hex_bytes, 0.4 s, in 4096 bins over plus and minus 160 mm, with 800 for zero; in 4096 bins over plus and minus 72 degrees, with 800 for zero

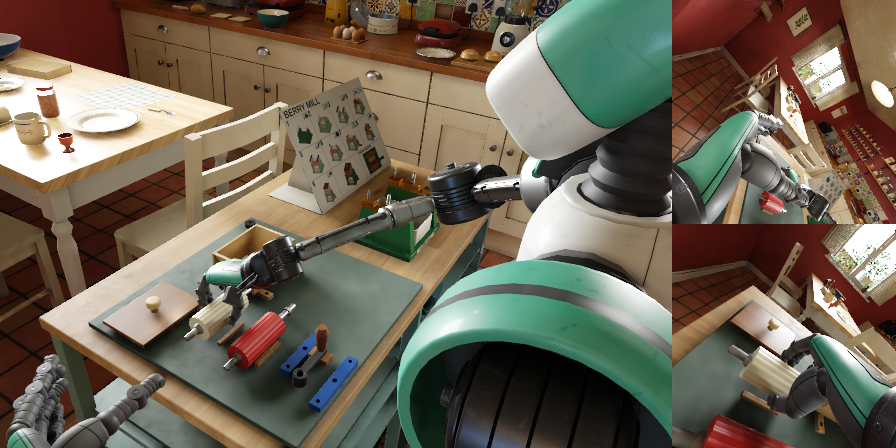R -188 676 765, -17 98 10, -83 -20 52, 44, tips 15 15 125, 23 74 125, 6 74 125, -10 40 60, -21 40 54. L -214 416 364, 22 -8 97, 97 -12 -23, 96, tips 15 12 123, 21 -106 124, 4 -106 125, -13 -107 122, -28 -104 102. Base. Camera 738, 3 52 85, 100 -5 0

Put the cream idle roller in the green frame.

7FA843670800800800B1A80080080080080080080080080080180C7ED7F87FF7E7800800800800800800000800800800800800800800800800800800800800800800800800800
